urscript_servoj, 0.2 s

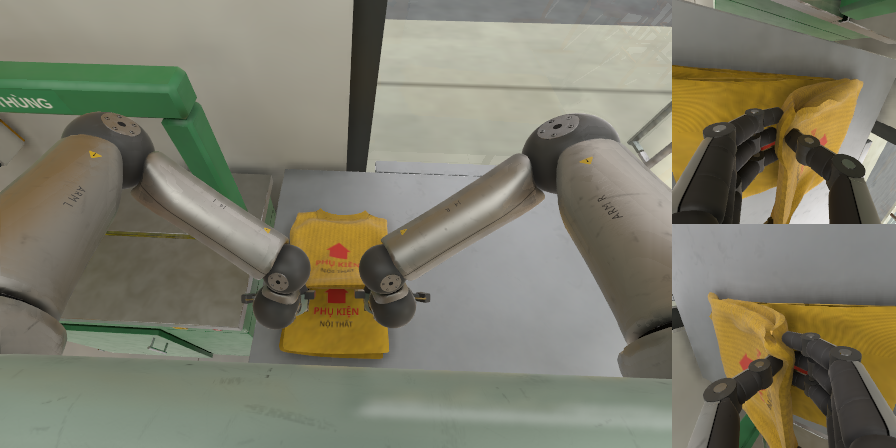R joints 80 12 -130 120 -67 -54 18, 382 -85 142, 45 0 -89, -89 -3 -45, 6, tips 0 -9 143, 23 7 145, 0 14 147, -23 9 146. L joints 78 16 -129 122 -67 -58 20, 374 107 142, 45 0 -89, 89 4 45, 5, tips 0 10 143, 23 -9 145, 0 -13 146, -23 -9 146. Torso joints 936. Base. Head 2 58. Camera 124 3 847, 53 2 -85, 4 -100 0
servoj([1.3885, 0.2019, -2.2614, 2.0919, -1.1713, -0.9481, 0.3227]) # right
rq_move(244) # right
set_thumb([0.000, -0.009, 0.143]) # right
set_index([0.023, 0.007, 0.145]) # right
set_middle([0.000, 0.014, 0.147]) # right
set_ring([-0.023, 0.009, 0.146]) # right
servoj([1.3600, 0.2820, -2.2531, 2.1359, -1.1769, -1.0045, 0.3517]) # left
rq_move(244) # left
set_thumb([0.000, 0.010, 0.143]) # left
set_index([0.023, -0.009, 0.145]) # left
set_middle([0.000, -0.013, 0.146]) # left
set_ring([-0.023, -0.009, 0.146]) # left
set_torso([0.936])
set_base([0.000, 0.000, 0.0000])
set_head([0.0353, 1.0139])

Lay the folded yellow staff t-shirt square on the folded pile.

servoj([1.3493, 0.1911, -2.2770, 2.0799, -1.1664, -0.9776, 0.3333]) # right
rq_move(255) # right
set_thumb([0.000, -0.001, 0.139]) # right
set_index([0.023, 0.005, 0.144]) # right
set_middle([0.000, 0.005, 0.144]) # right
set_ring([-0.023, 0.006, 0.144]) # right
servoj([1.3159, 0.2635, -2.2689, 2.1252, -1.1903, -1.0463, 0.3820]) # left
rq_move(254) # left
set_thumb([0.000, 0.002, 0.140]) # left
set_index([0.023, -0.006, 0.145]) # left
set_middle([0.000, -0.006, 0.144]) # left
set_ring([-0.023, -0.005, 0.144]) # left
set_base([0.000, 0.000, 0.0004])
